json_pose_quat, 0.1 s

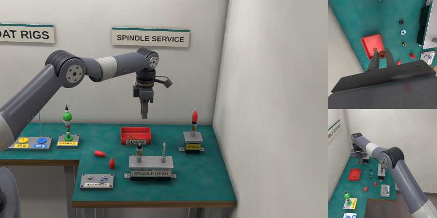R 660 262 148, -1 0 -100, -19 -98 0, 20. Base. Camera 186 -1042 921, 34 81 -48, 93 -36 6
{"arm": {"position": [0.660, 0.262, 0.148], "rotation": [0.002, 0.995, -0.097, -0.004], "gripper": 0.020}, "base": [0.000, 0.000, 0.000]}

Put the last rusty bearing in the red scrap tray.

{"arm": {"position": [0.659, 0.297, 0.116], "rotation": [0.002, 0.993, -0.117, -0.001], "gripper": 0.010}}
